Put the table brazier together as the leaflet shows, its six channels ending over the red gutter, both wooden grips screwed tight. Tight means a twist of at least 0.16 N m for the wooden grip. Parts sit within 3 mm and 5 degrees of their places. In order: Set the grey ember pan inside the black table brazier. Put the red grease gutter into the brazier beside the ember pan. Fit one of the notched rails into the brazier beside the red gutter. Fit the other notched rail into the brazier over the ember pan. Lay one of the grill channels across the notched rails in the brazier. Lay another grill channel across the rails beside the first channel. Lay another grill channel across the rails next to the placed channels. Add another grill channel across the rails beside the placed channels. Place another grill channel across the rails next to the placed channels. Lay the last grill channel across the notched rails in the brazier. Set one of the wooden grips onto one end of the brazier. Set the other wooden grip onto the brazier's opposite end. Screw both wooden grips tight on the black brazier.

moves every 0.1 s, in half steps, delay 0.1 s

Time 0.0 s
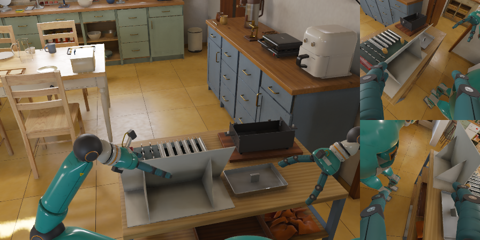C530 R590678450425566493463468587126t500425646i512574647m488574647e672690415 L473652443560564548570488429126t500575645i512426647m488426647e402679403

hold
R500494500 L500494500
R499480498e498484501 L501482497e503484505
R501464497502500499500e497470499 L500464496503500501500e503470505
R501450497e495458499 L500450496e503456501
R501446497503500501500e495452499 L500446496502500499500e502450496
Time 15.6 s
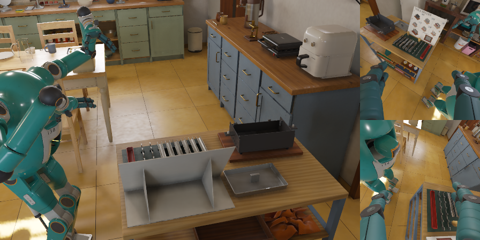C530 R392651530501566576590467528126t500425646i512574647m488574647e345663456 L397626647541564436423487438126t500575645i512426647m488426647e357652719

B507537474
B507537475
B507537475
B506536476
B506536476
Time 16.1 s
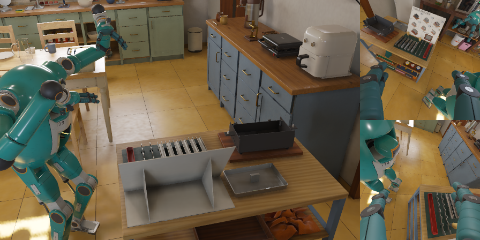C530 R393651543509566575593468518126t500425646i512574647m488574647e338663476 L410626658534564432416487446126t500575645i512426647m488426647e380652736

B506535476
B507535476
B506534477
B506533477
B506533477
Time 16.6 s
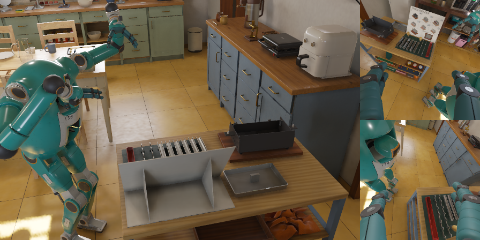C530 R394651552515566574594468510126t500425646i512574647m488574647e335663489 L422626666528564429412487453126t500575645i512426647m488426647e396652745

B506532478
B505531479
B505531479
B505530480
B505529480
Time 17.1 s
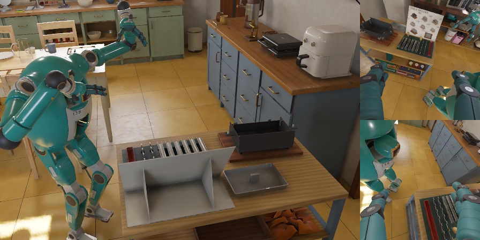C530 R397651562521566573595468502126t500425646i512574647m488574647e332663503 L433626673523564427409487461126t500575645i512426647m488426647e414652753

B505528481
B505528481
B505527481
B505526482
B504525483
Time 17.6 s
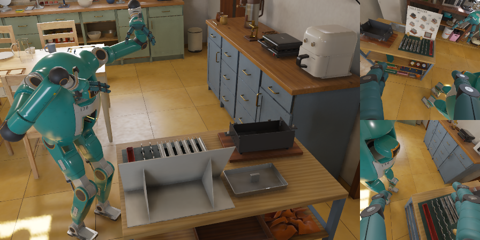C530 R399651570526566571594468495126t500425646i512574647m488574647e331663517 L444626678517564425406487468126t500575645i512426647m488426647e431652760

B504525483
B504524484
B504523485
B504522485
B504521485
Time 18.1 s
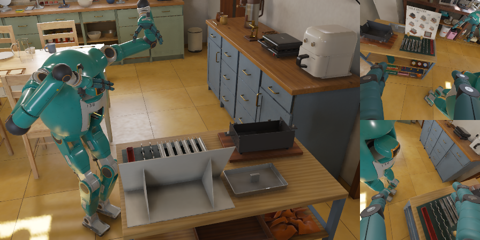C530 R402651577530566569594468490126t500425646i512574647m488574647e331663528 L453626682512564425404487473126t500575645i512426647m488426647e446652765

B503520486
B503519487
B503518488
B503517489
B503517489
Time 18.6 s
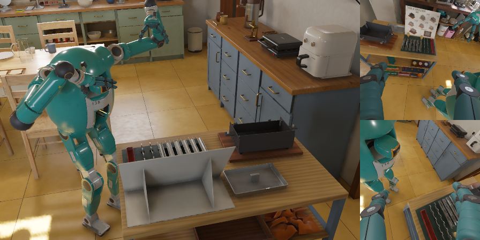C530 R405651582534566568593468485126t500425646i512574647m488574647e331663537 L461626685509564424403487478126t500575645i512426647m488426647e458652767

B503516489
B502514490
B502513491
B502512492
B502511492
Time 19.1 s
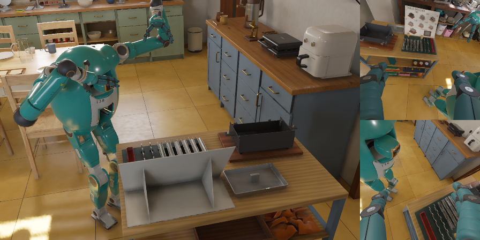C530 R407651586536566566593468481126t500425646i512574647m488574647e331663544 L467626686506564424402487482126t500575645i512426647m488426647e468652769

B502510493
B501510494
B501509494
B501507495
B501506496
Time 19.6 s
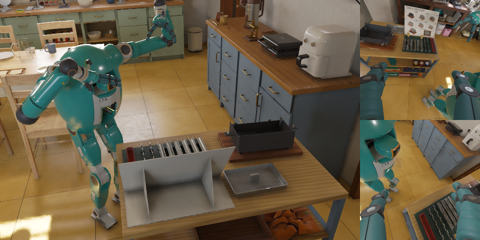C530 R409651589538566565592468479126t500425646i512574647m488574647e332663549 L471626688504564424402487485126t500575645i512426647m488426647e474652770

B501505497
B501504497
B501503498
hold
B500501499
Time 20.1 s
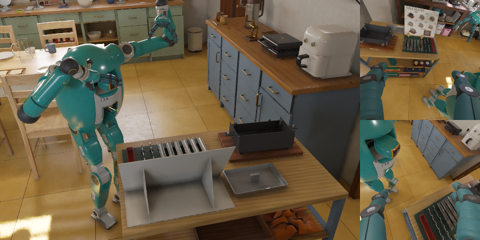C530 R409651590539566565592468478126t500425646i512574647m488574647e332663551 L473626688503564424402487486126t500575645i512426647m488426647e477652771

hold
hold
hold
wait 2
B503502500
B507506500
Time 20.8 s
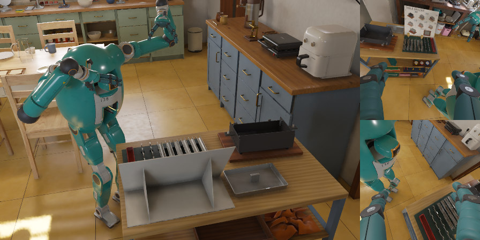C530 R409651590539566565592468478126t500425646i512574647m488574647e332663552 L473626688503564424402487486126t500575645i512426647m488426647e478652771

B512510500
B516514500
B521518501
B525521501
B528523501
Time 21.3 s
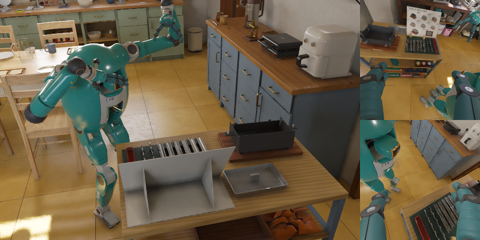C530 R420651590539566565592467478126t500425646i512574647m488574647e345663552 L484626688503564424402488485126t500575645i512426647m488426647e491652771

B531526500
B535529500
B538532501
B540534501
B541535501
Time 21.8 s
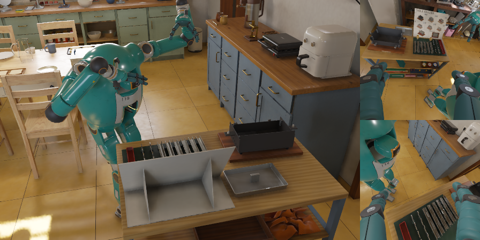C530 R445651591539566565592467478126t500425646i512574647m488574647e371663553 L509626689503564424402488485126t500575645i512426647m488426647e516652772

B543536501
B544537501
B545538501
B546538501
B546539501
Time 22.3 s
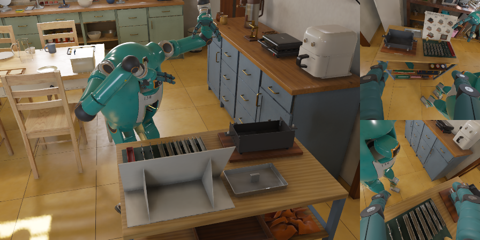C530 R474651592538566565592468478126t500425646i512574647m488574647e397663553 L537626690504564424402487485126t500575645i512426647m488426647e541652773

B545538501
B544537501
B542536501
B540534500
B538531500
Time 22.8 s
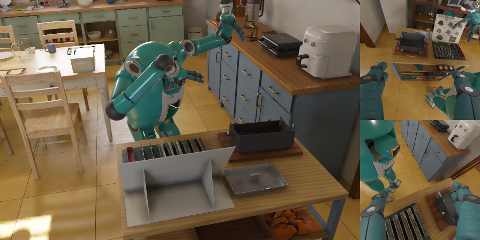C530 R506651593538566565592468479126t500425646i512574647m488574647e429663554 L569626692504564424402487485126t500575645i512426647m488426647e573652775

B536529501
B532527501
B528525501
B525521500
B522518500
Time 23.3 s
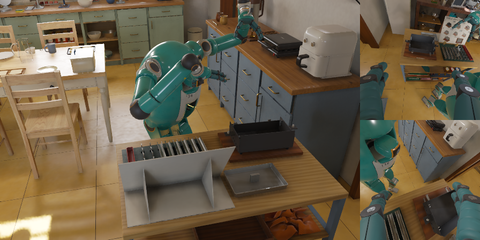C530 R531651594538566565592468479126t500425646i512574647m488574647e454663555 L594626693504564424402487484126t500575645i512426647m488426647e597652776

B517514500
B513511501
B509507501
B504504500
hold
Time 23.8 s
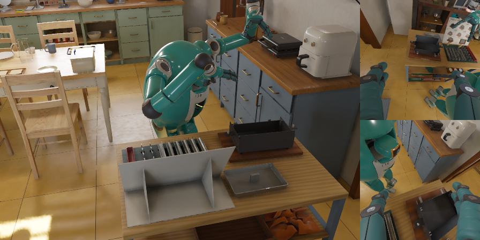C530 R543651595538566565592468479126t500425646i512574647m488574647e466663555 L605626694504564424402487484126t500575645i512426647m488426647e608652777

hold
hold
hold
hold
hold
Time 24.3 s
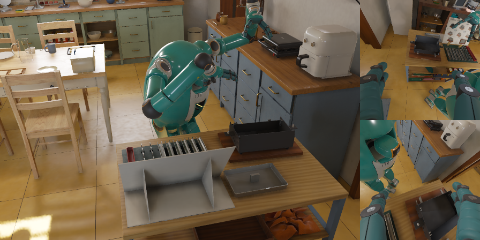C530 R542651595538566565592468479126t500425646i512574647m488574647e466663556 L605626694504564424402487484126t500575645i512426647m488426647e608652777

hold
R515508478498508504500t500506500i500494500m500494500
R534518455497518506500t500512500i500488500m500488500
R548526435496526509500t500511500i500489500m500489500
R556530422493532511500t500509499i500490499m500490499
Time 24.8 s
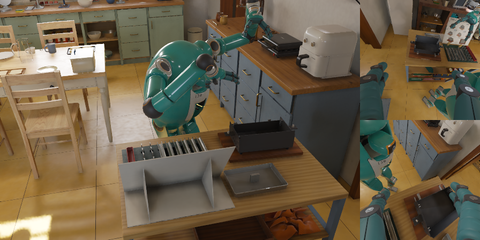C530 R546653590540567562592470474119t500431646i512567647m488567647e467663556 L605626694504564424402487484126t500575645i512426647m488426647e608652777

R558532416493536511500t500507500i500489500m500489500
R556534417493536511500t500506500i500489500m500489500
R553536419491536512500t500506500i500488500m500488500
R548538419491538512500t500507500i500489500m500489500
R542540421491538512500t500507500i500489500m500489500
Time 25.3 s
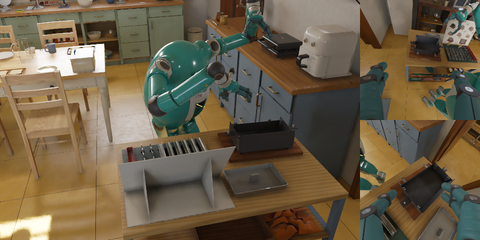C530 R561662568549576544582477448089t500444646i512550647m488550647e473660555 L605626694504564424402487484126t500575645i512426647m488426647e608652777

R537540424491536512500t500508500i500488500m500488500
R532540427491536512500t500509500i500488500m500488500
R525540428491536512500t500509500i500488500m500488500
R521540428493538511500t500509500i500488500m500488500
R517538430493538511500t500510500i500488500m500488500
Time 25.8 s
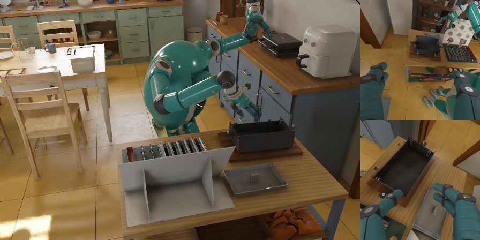C530 R571674544550585518560482422057t500457646i512531647m488531647e480659556 L605626694504564424402487484126t500575645i512426647m488426647e608652777

R512538433491536512500t500512500i500488500m500488500
R511536434491536512500t500512500i500494500m500494500
R507536436491536512500t500513500i500495500m500495500
R501536437491536512500t500513500
R498550441493534511500t500507498i500492498m500492498
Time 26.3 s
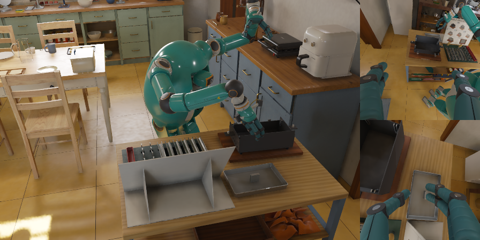C530 R574684527543590498536481409029t500473646i512519647m488519647e485658557 L605626694504564424402487484126t500575645i512426647m488426647e608652777

R500568447493530511500t500503500i500499500m500499500
R499588462493522508500t500502500
R500598479496512505500
R498588492498506501500e494534501
R499564498500502500500
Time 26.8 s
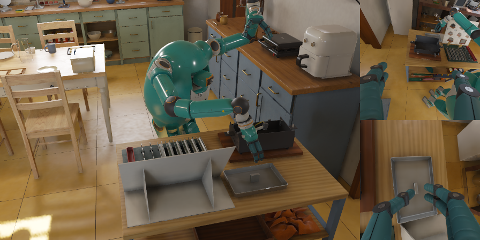C530 R573706515532593484515479403018t500481646i512517647m488517647e489666558 L605626694504564424402487484126t500575645i512426647m488426647e608652777

R500532500
hold
R500500500
hold
hold
hold
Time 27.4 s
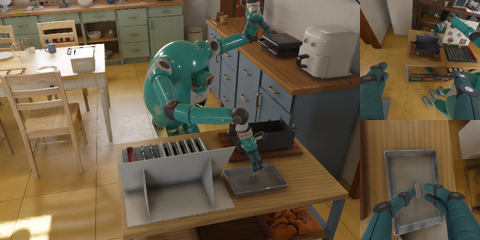C530 R573713515533593484515479403018t500482646i512517647m488517647e489668559 L605626694504564424402487484126t500575645i512426647m488426647e608652777

hold
R497520499
R496540498
R498544497
R499534498
R500532500
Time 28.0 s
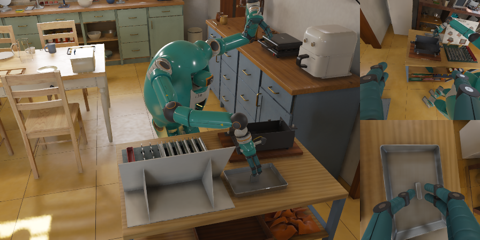C530 R573720514533593484515479403018t500482646i512517647m488517647e488671559 L605626694504564424402487484126t500575645i512426647m488426647e608652777

R500528500t500504500i500495500m500495500
R500518500t500505500i500494500m500494500
R500508500t500505500i500494500m500494500
Rt500505500i500494500m500494500
Rt500506498i500495498m500495498
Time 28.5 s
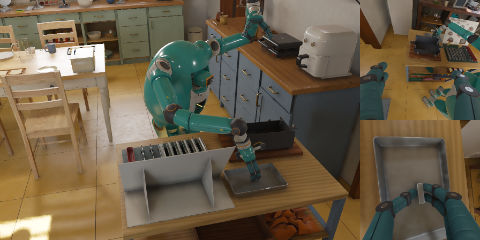C530 R573725514533593484515479403010t500486646i512512647m488513647e488673560 L605626694504564424402487484126t500575645i512426647m488426647e608652777

Rt500517491i500486493m500486493
Rt500526484i500479488m500478488
Rt500528483i500477488m500477488
R500492500i500477488m500476488
R500480500
R500454500
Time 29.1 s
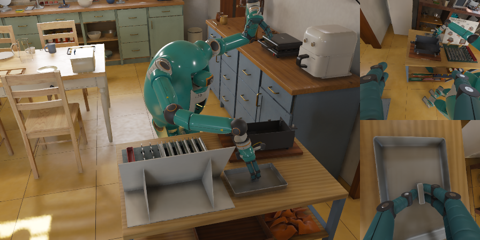C530 R573725514532593485515479403006t500488645i512511646m488511647e488673560 L605626694504564424402487484126t500575645i512426647m488426647e608652777

R500432500
R498426501
R499440503
R501464502
hold
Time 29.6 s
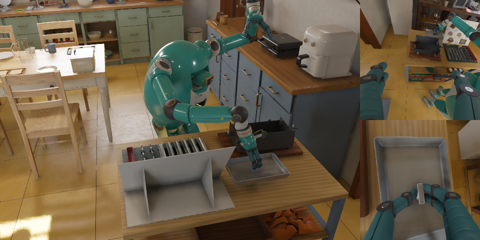C530 R573709515533593484515479403006t500488645i512511646m488511647e488667558 L605626694504564424402487484126t500575645i512426647m488426647e608652777

hold
hold
R503478514
R508456530500502500500
R512434546e498472497
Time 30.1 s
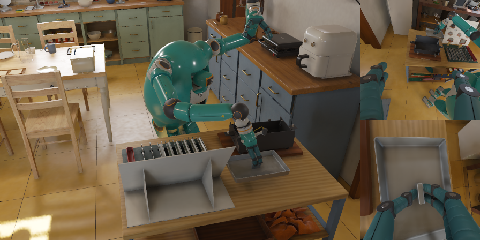C530 R574704517533593484514479403006t500488645i512511646m488511647e488665558 L605626694504564424402487484126t500575645i512426647m488426647e608652777

R515426558500502500500e502468496
R518424563500504500500e509468499
R519430570503504501500e515472503
R521444578503504501500e519480505
R525464587e522490506
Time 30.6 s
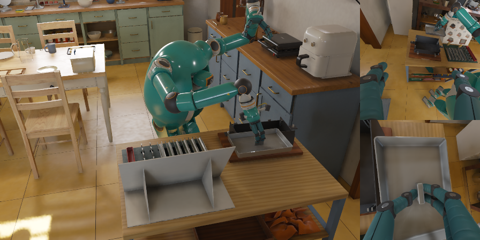C530 R579686535532593484511479403006t500488645i512511646m488511647e491657558 L605626694504564424402487484126t500575645i512426647m488426647e608652777

R527484591502504499500e525500507
R526500589e526508508
R521510573501502502500e523510508
R514510552501502502500e517508506
R506506527e508504502
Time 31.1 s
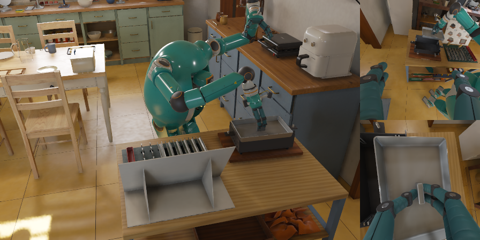C530 R585686556531594483508480402006t500488645i512511646m488511647e497659560 L605626694504565424402487484126t500575645i512426647m488426647e608652777

hold
hold
R500496500
hold
hold
hold
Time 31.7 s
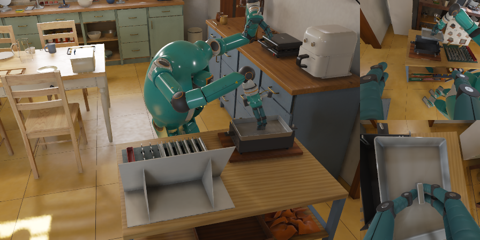C530 R585686557531594484508480402006t500488645i512511646m488511647e498659560 L605626694504564424402487484126t500575645i512426647m488426647e608652777

R507498524
R513498548
R520498571
R524500583502500499500
R522514575
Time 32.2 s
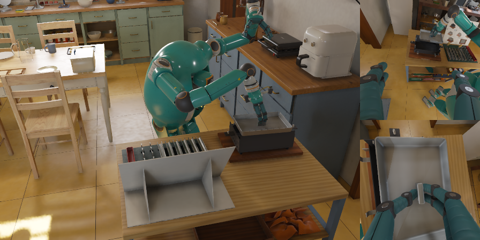C530 R589687571531594484508481402006t500488645i512511646m488511647e504660563 L605626694504564424402487484126t500575645i512426647m488426647e608652777

R517532557
R507552533
R502564511
R498568501
R500566500e487530501
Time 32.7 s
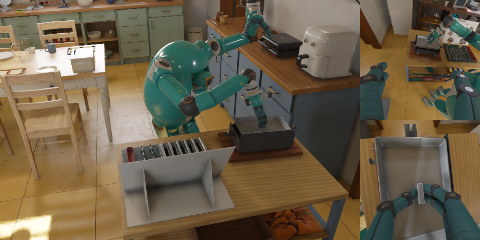C530 R591701579531594484508481402006t500488645i512511646m488511647e506669565 L605626694504564424402487484126t500575645i512426647m488426647e608652777

R500560500e489526502
R500548500e492522502
R498538501
R498522501
R498510501
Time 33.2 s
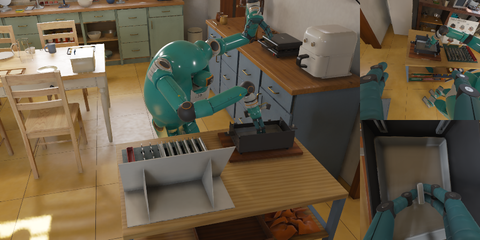C530 R591714579532594484508481402006t500488645i512511646m488511647e503675565 L605626694504564424402487484126t500575645i512426647m488426647e608652777

hold
hold
R500502500t500514494i500488495m500487495
Rt500499500i500499500m500499500
R500500500t500499500i500501500m500501500
Rt500498500i500503500m500503500
Rt500497500i500503500m500503500
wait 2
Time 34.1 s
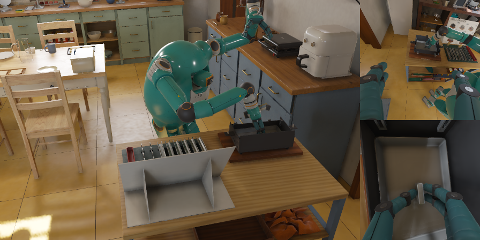C530 R591714579532594485508481402012t500485645i512514647m488514647e503675565 L605626694504564424402487484126t500575645i512426647m488426647e608652777

Ri500502500m500502500
hold
Rt500499500
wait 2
R500474500
R498446497
R493426479500506500500
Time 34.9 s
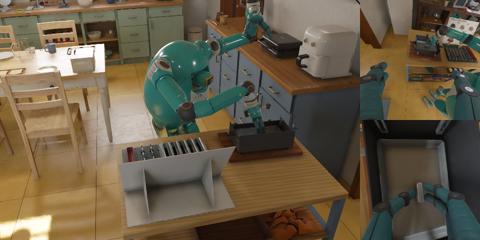C530 R591711579532594484508481402017t500482645i512517647m488517647e504674565 L605626694504564424402487484126t500575645i512426647m488426647e608652777

R483422459501510502500
R476428438501516502500
R471440425499520503500
R466460413499520503500
R463476408499520503500e465474483
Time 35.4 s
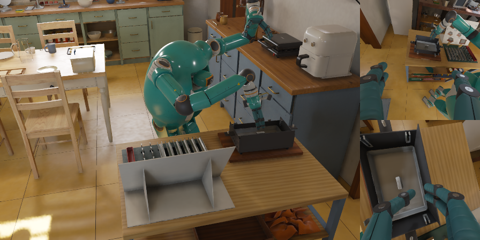C530 R586692564528594481496481402017t500482645i512517647m488517647e501664562 L605626694504564424402487484126t500575645i512426647m488426647e608652777

R461494405499522503500
R463504404498522501500
R464514405500520500500
R464516410500518500500
R469514426498516501500
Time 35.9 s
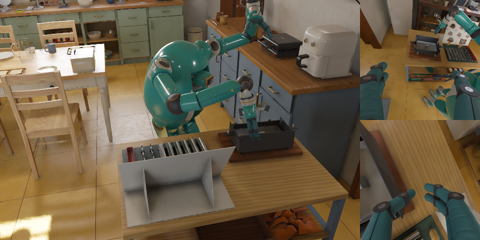C530 R575693538522594476477481405017t500482645i512517647m488517647e492661559 L605626694504564424402487484126t500575645i512426647m488426647e608652777

R479508447498512501500
R490504474
R497502490
hold
hold
hold
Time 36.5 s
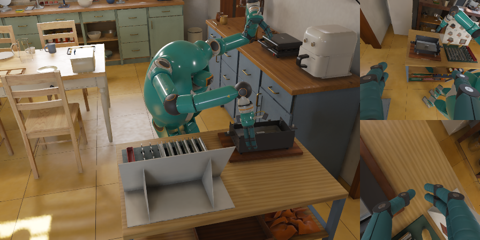C530 R571694528520594474471480406017t500482645i512517647m488517647e489661558 L605626694504564424402487484126t500575645i512426647m488426647e608652777

B500502495
B501505486
B502509476
B503513467
B504516458
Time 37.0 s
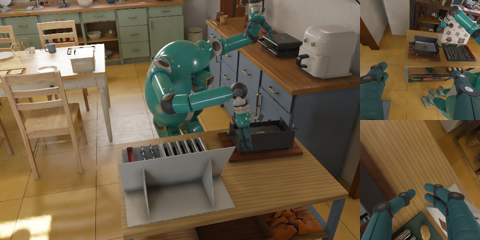C530 R565694526519594473466480408017t500482645i512517647m488517647e486661560 L607626690500564424401488489126t500575645i512426647m488426647e613652774

B505519450
B506521442
B507524436
B507526430
B508528426
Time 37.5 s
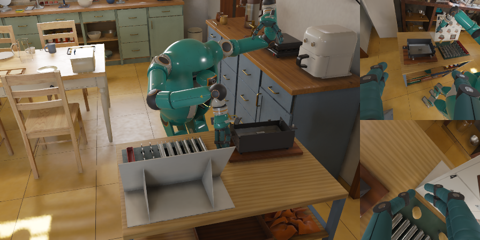C530 R539694523513594469447480417017t500482645i512517647m488517647e469661571 L615626673484565425401488510126t500575645i512426647m488426647e637652755

B508529422
B508529421
B508529421
B509529421
B509529422
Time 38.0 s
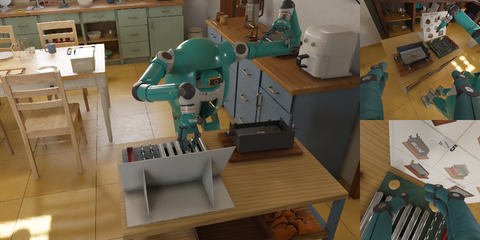C530 R502694527503594467425480437017t500482645i512517647m488517647e450661593 L619626649463565433409487539126t500575645i512426647m488426647e664652721

B508528425
B507526430
B506524436
B506522441
B505519449
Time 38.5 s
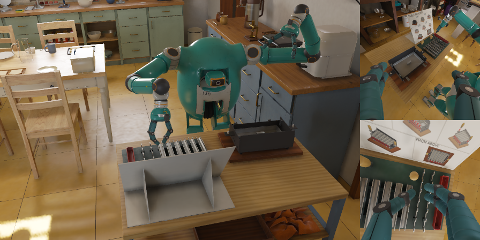C530 R471694540494594467411480459017t500482645i512517647m488517647e438661618 L616626626446565446423487562126t500575645i512426647m488426647e679652682

B504516457
B503513466
B502509476
B501505485
hold
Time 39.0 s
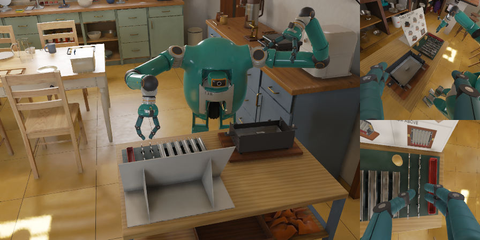C530 R457694549490594468406480471017t500482645i512517647m488517647e435661633 L613626615439564454432487572126t500575645i512426647m488426647e683652660

hold
hold
hold
hold
R491516496500502500500t500504500i500496499m500496499 L521500504500492500500
